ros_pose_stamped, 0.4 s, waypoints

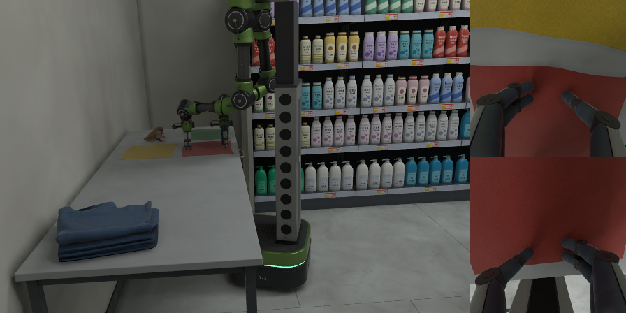R 235 52 822, 0 -2 -100, 30 -95 2, 43, tips 0 -30 145, 12 30 147, -12 29 146. L 435 116 822, -1 2 -100, 30 -95 -2, 43, tips 0 30 145, 12 -30 146, -12 -30 147. Base. Camera -415 2246 1452, 25 -92 -30, -97 -25 -4
right_pose: {position: {x: 0.2352, y: 0.0522, z: 0.8220}, orientation: {x: 0.988, y: 0.154, z: 0.000, w: 0.012}}
right_gripper: {position: 0.0426}
right_thumb: {thumb_x: 0.0000, thumb_y: -0.0304, thumb_z: 0.1454}
right_index: {index_x: 0.0115, index_y: 0.0297, index_z: 0.1465}
right_middle: {middle_x: -0.0115, middle_y: 0.0290, middle_z: 0.1464}
left_pose: {position: {x: 0.4346, y: 0.1156, z: 0.8222}, orientation: {x: -0.988, y: -0.154, z: 0.003, w: 0.010}}
left_gripper: {position: 0.0427}
left_thumb: {thumb_x: 0.0000, thumb_y: 0.0303, thumb_z: 0.1452}
left_index: {index_x: 0.0115, index_y: -0.0295, index_z: 0.1465}
left_middle: {middle_x: -0.0115, middle_y: -0.0296, middle_z: 0.1465}
base: {forward: 0.0000, left: 0.0000, turn_left: 0.000}

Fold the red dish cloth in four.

right_pose: {position: {x: 0.2344, y: 0.0524, z: 0.8172}, orientation: {x: 0.988, y: 0.154, z: 0.000, w: 0.011}}
right_gripper: {position: 0.0429}
right_thumb: {thumb_x: 0.0000, thumb_y: -0.0305, thumb_z: 0.1454}
right_index: {index_x: 0.0115, index_y: 0.0296, index_z: 0.1466}
right_middle: {middle_x: -0.0115, middle_y: 0.0288, middle_z: 0.1463}
left_pose: {position: {x: 0.4344, y: 0.1157, z: 0.8155}, orientation: {x: -0.988, y: -0.155, z: 0.003, w: 0.009}}
left_thumb: {thumb_x: 0.0000, thumb_y: 0.0304, thumb_z: 0.1452}
left_index: {index_x: 0.0115, index_y: -0.0294, index_z: 0.1466}
left_middle: {middle_x: -0.0115, middle_y: -0.0295, middle_z: 0.1466}
base: {forward: 0.0000, left: 0.0001, turn_left: 0.000}
